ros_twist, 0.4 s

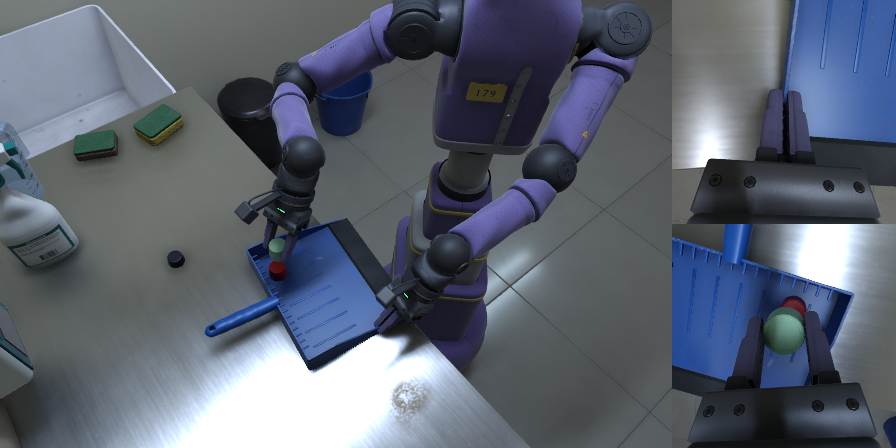R 356 -362 96, 41 -24 -88, -50 -86 0, 31. L 444 -167 23, 37 -50 -78, -80 -60 0, 3. Camera 831 -200 843, -58 -7 -81, -12 99 0

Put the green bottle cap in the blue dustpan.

right_twist: {linear: {x: 0.047, y: 0.097, z: -0.130}, angular: {x: 0.01, y: 0.00, z: 0.20}}
right_gripper: {position: 0.000}
left_twist: {linear: {x: 0.000, y: 0.000, z: 0.000}, angular: {x: 0.00, y: 0.00, z: 0.00}}
left_gripper: {position: 0.000}
